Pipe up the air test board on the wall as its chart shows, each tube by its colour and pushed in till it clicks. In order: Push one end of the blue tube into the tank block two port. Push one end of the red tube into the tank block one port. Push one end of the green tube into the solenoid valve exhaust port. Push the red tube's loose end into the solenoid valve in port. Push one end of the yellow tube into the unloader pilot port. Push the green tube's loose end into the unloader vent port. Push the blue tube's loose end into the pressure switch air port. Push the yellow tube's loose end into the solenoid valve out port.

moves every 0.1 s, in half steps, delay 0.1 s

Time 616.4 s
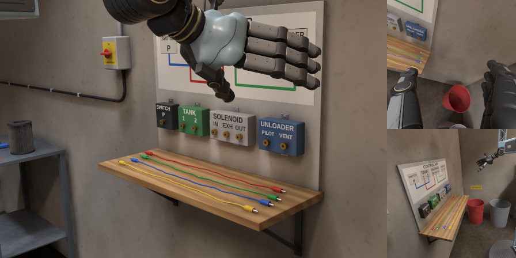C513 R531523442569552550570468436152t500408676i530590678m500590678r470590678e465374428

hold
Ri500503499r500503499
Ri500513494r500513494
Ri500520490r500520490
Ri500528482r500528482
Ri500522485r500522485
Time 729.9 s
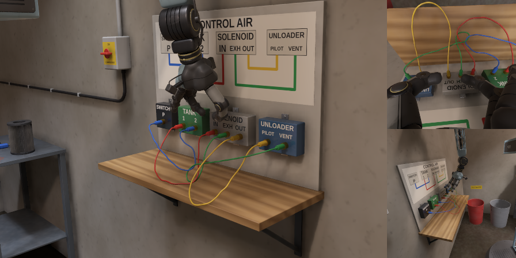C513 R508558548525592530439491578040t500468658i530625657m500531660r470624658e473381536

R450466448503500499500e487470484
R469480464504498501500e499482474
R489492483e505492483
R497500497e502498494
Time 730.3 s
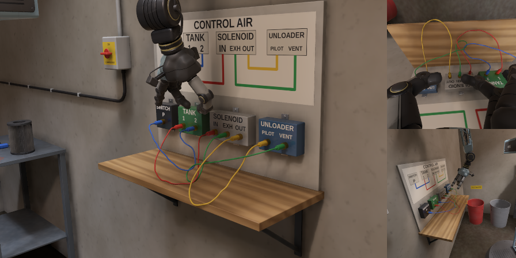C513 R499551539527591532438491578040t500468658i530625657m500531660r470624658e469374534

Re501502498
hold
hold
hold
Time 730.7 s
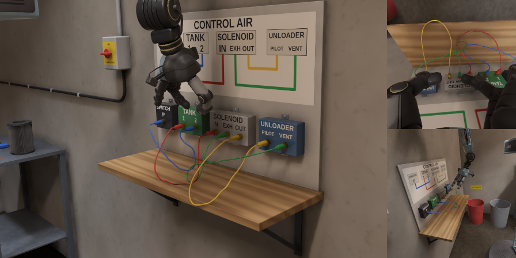C513 R499551538526591532438491578040t500468658i530625657m500531660r470624658e469374534

hold
hold
hold
hold
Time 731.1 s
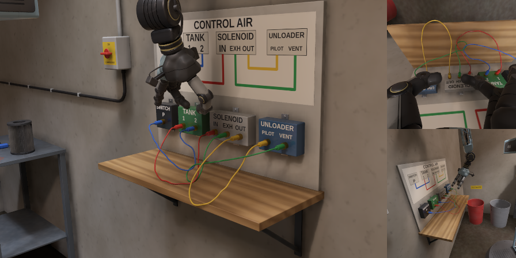C513 R499552538526591532438491578040t500468658i530625657m500531660r470624658e469374533

hold
hold
hold
hold
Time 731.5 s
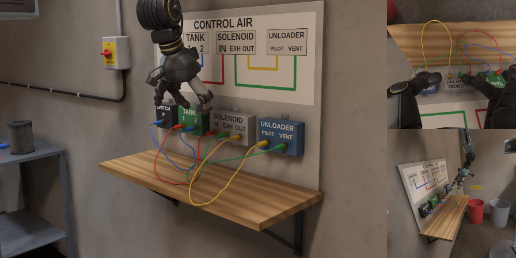C513 R499552538526591532438491578040t500468658i530625657m500531660r470624658e469374533

hold
hold
hold
hold
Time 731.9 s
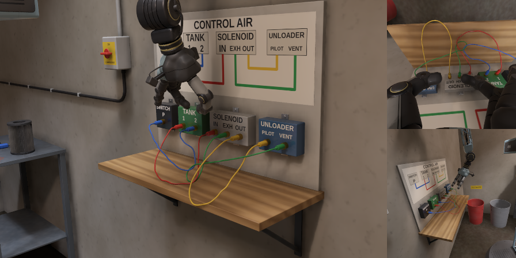C513 R499552538526591532438491578040t500468658i530625657m500531660r470624658e469374533

done
